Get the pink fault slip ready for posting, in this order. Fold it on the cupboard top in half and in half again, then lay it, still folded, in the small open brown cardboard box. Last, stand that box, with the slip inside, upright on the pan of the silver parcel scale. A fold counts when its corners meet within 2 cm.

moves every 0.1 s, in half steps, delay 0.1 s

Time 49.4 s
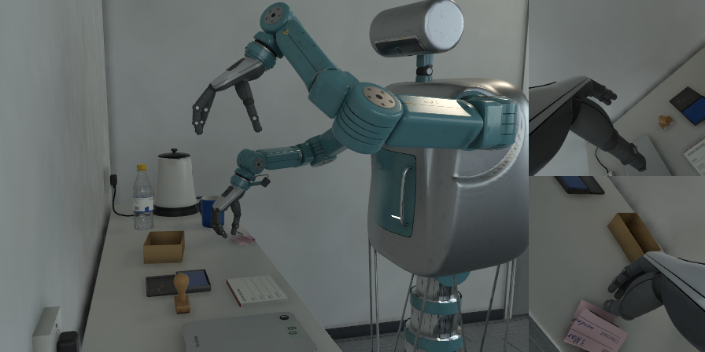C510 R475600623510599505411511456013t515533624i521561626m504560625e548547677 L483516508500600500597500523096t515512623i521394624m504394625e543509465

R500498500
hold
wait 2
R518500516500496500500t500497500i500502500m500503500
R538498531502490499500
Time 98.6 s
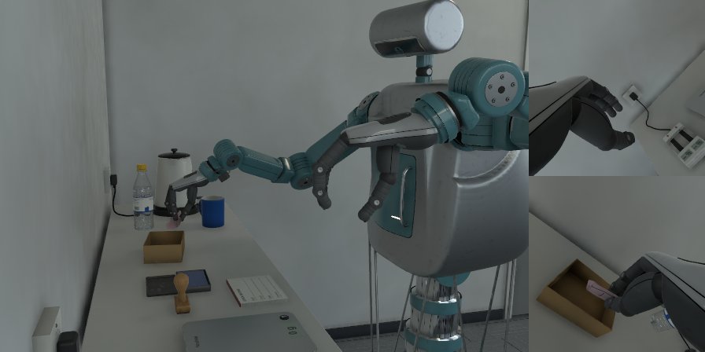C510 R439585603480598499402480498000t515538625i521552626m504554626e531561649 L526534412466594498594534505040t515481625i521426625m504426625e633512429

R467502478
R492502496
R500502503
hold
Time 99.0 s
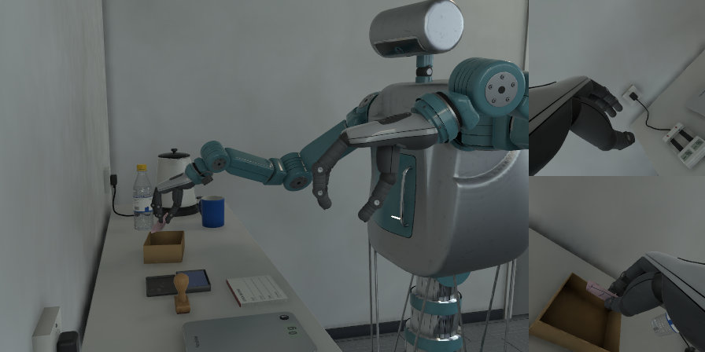C510 R432585598479598501402479505000t515538625i521552626m504554626e524559638 L526534412466594498594534505040t515481625i521426625m504426625e633512429

hold
hold
R500502503
R500502503
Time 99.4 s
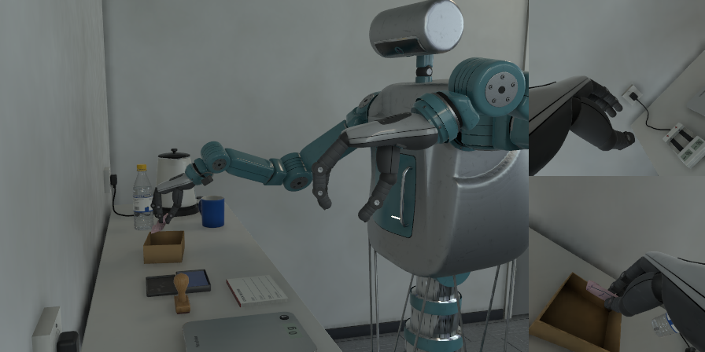C510 R432585599479598501402479505000t515538625i521552626m504554626e524559638 L526534412466594498594534505040t515481625i521426625m504426625e633512429

hold
hold
R500536500
R498568501
R500572500
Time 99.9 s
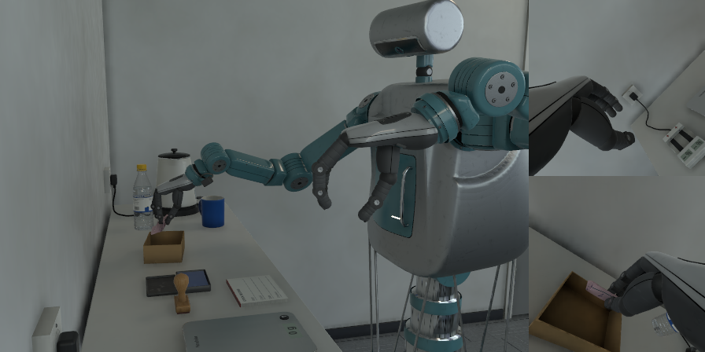C510 R432591599479598501402479505000t515538625i521552626m504554626e526562637 L526534412466594498594534505040t515481625i521426625m504426625e633512429

R500556500e509510498
R500542500
R500530500
R500518500t500502500i500500499m500501500
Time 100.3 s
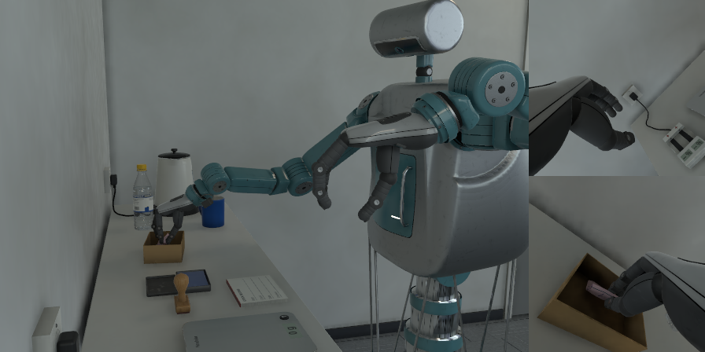C510 R432602599479598501402479505000t515538625i521552626m504554626e528564637 L526534412466594498594534505040t515481625i521426625m504426625e633512429

R500508500499500498500t500501500i500502500
Rt500496500i500508500m500506500
R500500500500500497500t500499500i500504500m500502500
Rt500494500i500508500m500506500
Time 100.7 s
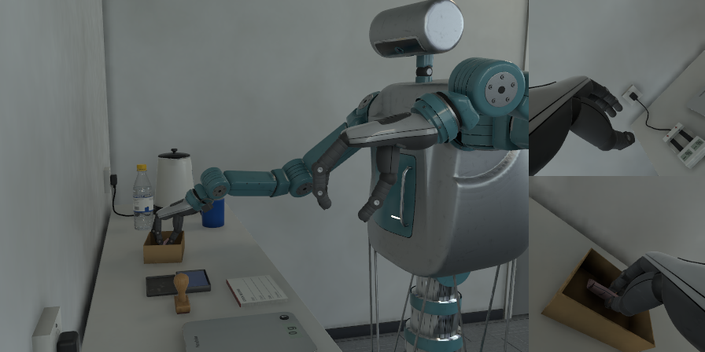C510 R432604599480598501402480505005t515536625i521556626m504557626e527564636 L526534412466594498594534505040t515481625i521426625m504426625e633512429

R499502498500500497500t500499500i500502500m500501500
Rt500494500i500507500m500506500
R500498500500500497500t500499500i500501500m500501500
R498476501t500495500i500504500m500505500
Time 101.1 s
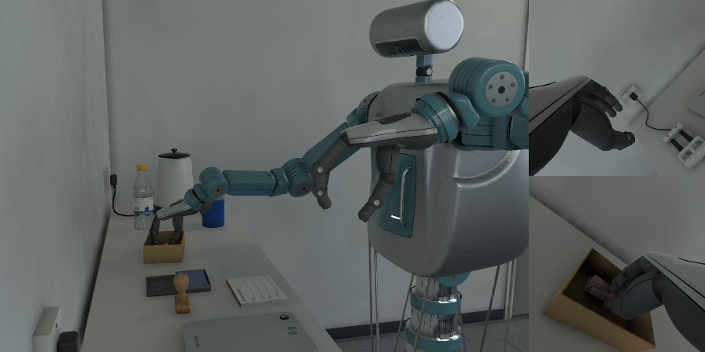C510 R432604599482598501402482505014t515532625i521562626m504561626e527563636 L526534412466594498594534505040t515481625i521426625m504426625e633512429

R498452501500500497500t500499500i500501500m500501500
R498442504t500496500i500503500m500504500
R499444508497500497500t500499500i500501500m500501500
R498458514485496494500t500493500i500506500m500506500
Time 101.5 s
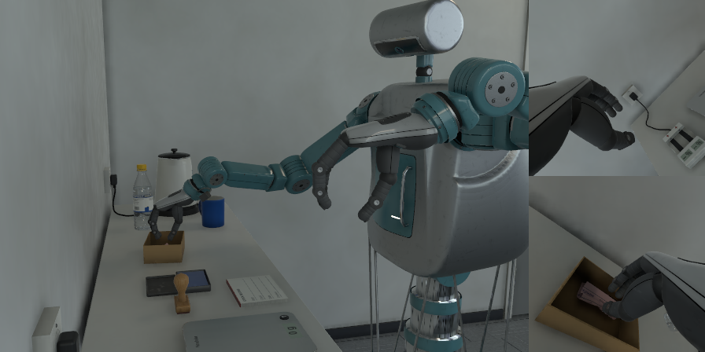C510 R431594599484599501401484505020t515529625i521564626m504564626e525560637 L526534412466594498594534505040t515481625i521426625m504426625e633512429

R498470520474490490500t501499500i500501500m500501500
R496478524467488488500t501494500i500506500m500506500
R496480527467488488500t500499500i500501500m500501500
R497482525468488489500t500494500i500507500m500506500
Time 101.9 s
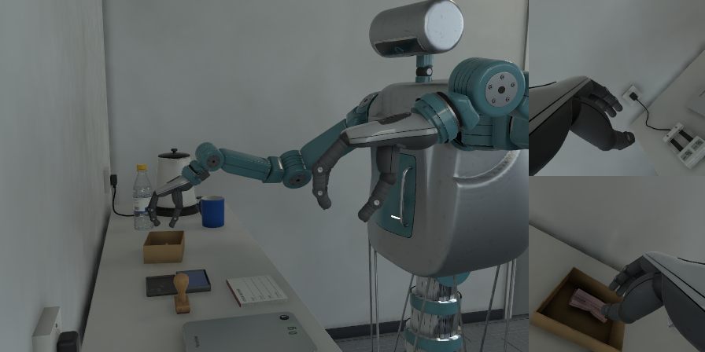C510 R431588602490598484400490501027t515526625i521567626m504568626e524557642 L526534412466594498594534505040t515481625i521426625m504426625e633512429

R497482525468490489500t500499500i500501500m500501500
R496482527468490489500t500494500i500506500m500506500
R497484525470490491500t500490500i500509500m500510500
R500490516479492493500t500487500i500512500m500512500
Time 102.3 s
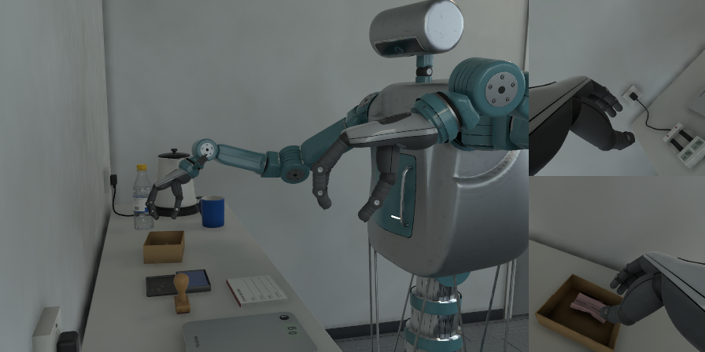C510 R431584608501591459400498493038t515521625i521573626m504573626e524554646 L526534412466594498594534505040t515481625i521426625m504426625e633512429

hold
hold
hold
hold
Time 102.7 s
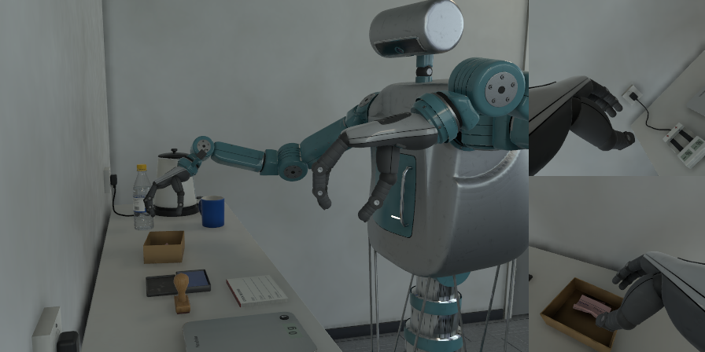C510 R431583609504588453400500491059t515510625i521583626m504584626e523553646 L526534412466594498594534505040t515481625i521426625m504426625e633512429

hold
R500500497
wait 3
L500502500
R499498498 L500506500
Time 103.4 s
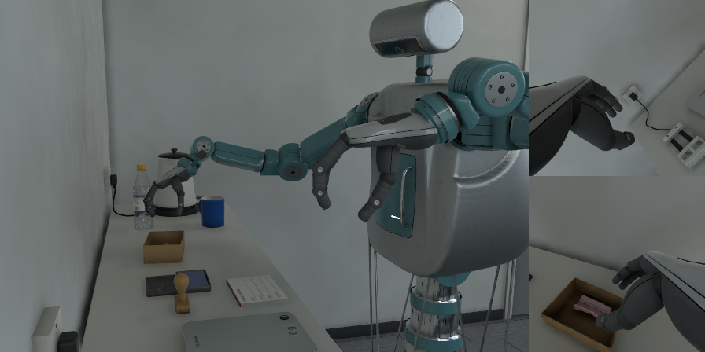C510 R431583608504588453400500491060t515509625i521584626m504584626e523553646 L526534412466594498594534505040t515481625i521426625m504426625e633512429

Re498508507 L500514500e500502500
R500498500e496516511 L499520498e498508501
Re496522511 L497526500e498514501
Re495524509 L497528500500500500500e498518501
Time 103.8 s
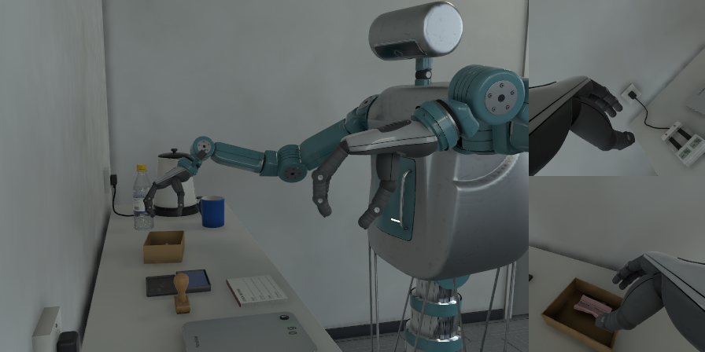C510 R431583608504588453400500491060t515509625i521584626m504584626e522556648 L526537412466594498594534505040t515481625i521426625m504426625e633513429

Re492528509 L500534500e500522503
Re490530510 L500536500e500526503
Re489532509 L500540500e500528503
Re488532510 L500542500e500528503
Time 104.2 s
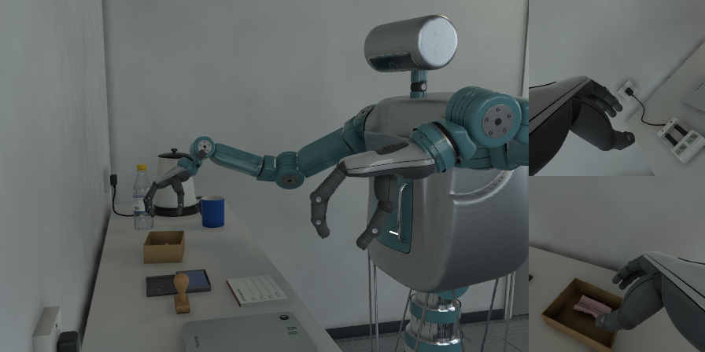C510 R431582608504588453400500491060t515509625i521584626m504584626e521561649 L525544412466594498594534505040t515481625i521426625m504426625e633517430

Re486532508 L500542500e500528503
Re486532508 L500540500e498528504
Re485530507 L500540500e499528506
Re487528506 L501538502e498526504
